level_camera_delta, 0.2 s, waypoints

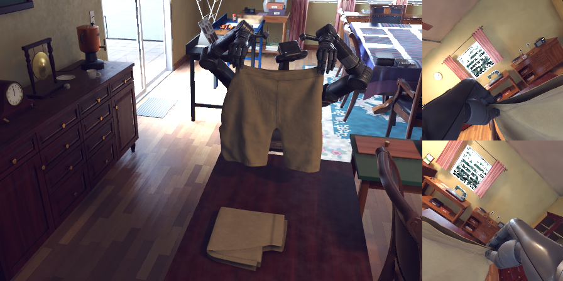R 128 463 1686, -11 87 -49, -19 -50 -85, 0, tips 15 37 125, 21 50 126, 3 48 125, -13 47 122, -28 49 109. L 456 463 1613, -11 87 -49, 18 50 85, 0, tips 16 -40 125, 22 -53 126, 6 -50 127, -12 -47 122, -28 -49 110. Base. Camera 1026, 0 44 90, 100 0 0

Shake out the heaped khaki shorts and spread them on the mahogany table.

R500500500t505536482i497479489m502490494l500500500 L500500500t504464481i497521491m498514492r500500500l500500500 B500500500
